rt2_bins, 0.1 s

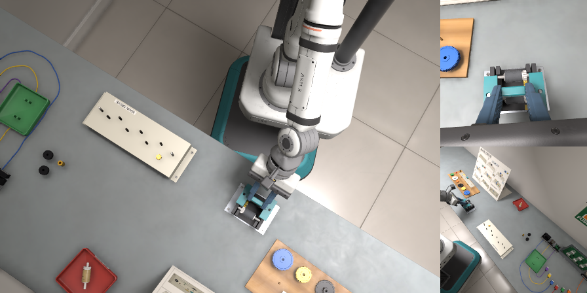R 438 -10 82, 58 -18 -79, -30 -95 0, 31. Camera 553 -81 1169, -20 -5 -98, -25 97 0

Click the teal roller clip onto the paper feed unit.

0 132 126 125 128 128 128 254
